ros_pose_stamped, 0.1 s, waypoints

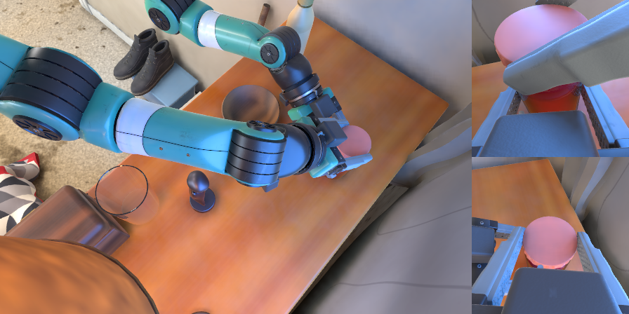R 516 227 122, 30 75 -59, 93 -37 -1, 60. L 525 228 46, 86 -13 -50, -15 -99 0, 60. Base. Camera 522 -81 600, -25 29 -92, 73 68 1
right_pose: {position: {x: 0.5161, y: 0.2265, z: 0.1220}, orientation: {x: -0.738, y: -0.499, z: -0.374, w: 0.257}}
right_gripper: {position: 0.0596}
left_pose: {position: {x: 0.5251, y: 0.2279, z: 0.0459}, orientation: {x: 0.862, y: -0.068, z: 0.501, w: 0.038}}
left_gripper: {position: 0.0604}
base: {forward: 0.0000, left: 0.0000, turn_left: 0.000}

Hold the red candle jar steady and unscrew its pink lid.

right_pose: {position: {x: 0.5167, y: 0.2262, z: 0.1219}, orientation: {x: -0.735, y: -0.506, z: -0.372, w: 0.255}}
right_gripper: {position: 0.0696}
left_pose: {position: {x: 0.5245, y: 0.2277, z: 0.0460}, orientation: {x: 0.861, y: -0.063, z: 0.503, w: 0.037}}
left_gripper: {position: 0.0507}
base: {forward: 0.0001, left: 0.0000, turn_left: 0.000}
